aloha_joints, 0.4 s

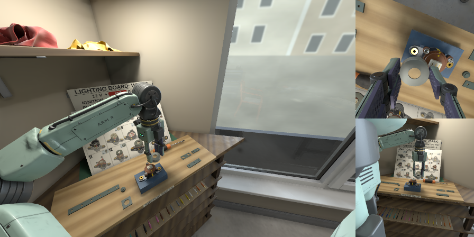R joints -41 107 64 114 -117 -105 74, 592 -135 133, 1 -1 -100, -44 90 -1, 41. Torso joints 585. Base. Camera 236 -44 483, 77 -43 -47, -48 -87 0
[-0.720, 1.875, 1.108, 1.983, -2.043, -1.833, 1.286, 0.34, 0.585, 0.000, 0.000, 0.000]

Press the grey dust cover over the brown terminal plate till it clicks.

[-0.841, 1.902, 1.095, 2.058, -2.100, -1.800, 1.325, 0.22, 0.585, 0.000, 0.000, 0.000]
